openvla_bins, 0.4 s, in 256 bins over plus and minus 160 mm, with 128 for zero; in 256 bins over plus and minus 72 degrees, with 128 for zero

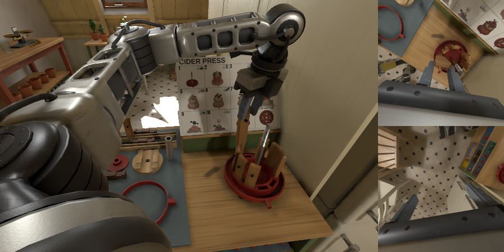R 433 150 -18, 0 80 60, -62 -47 63, 110. L 156 -37 479, -8 72 69, 87 -29 40, 31. Base. Head 52 37. Camera 567, 0 -80 -60

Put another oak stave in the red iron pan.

128 128 128 128 128 128 255 193 164 115 132 116 123 49 128 128 128 128 128
